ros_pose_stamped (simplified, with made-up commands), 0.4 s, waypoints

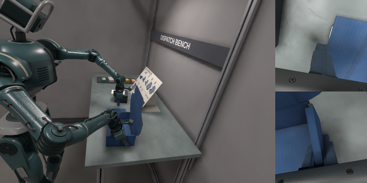R 556 -157 22, 49 1 -87, 5 -100 2, 9. L 520 251 35, 0 0 -100, 3 -100 0, 0. Base. Camera 442 -797 648, 19 89 -41, 98 -14 14
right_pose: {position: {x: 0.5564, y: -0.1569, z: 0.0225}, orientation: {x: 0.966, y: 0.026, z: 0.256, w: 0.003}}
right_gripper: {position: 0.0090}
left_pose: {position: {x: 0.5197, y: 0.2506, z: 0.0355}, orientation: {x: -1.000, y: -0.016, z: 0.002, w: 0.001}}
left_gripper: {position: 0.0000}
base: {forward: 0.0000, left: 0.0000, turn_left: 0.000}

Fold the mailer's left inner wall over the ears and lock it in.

right_pose: {position: {x: 0.5569, y: -0.1645, z: 0.0065}, orientation: {x: 0.966, y: 0.029, z: 0.258, w: 0.018}}
right_gripper: {position: 0.0001}
left_pose: {position: {x: 0.5223, y: 0.2484, z: 0.0335}, orientation: {x: -1.000, y: -0.015, z: 0.003, w: 0.001}}
base: {forward: -0.0001, left: 0.0001, turn_left: 0.000}
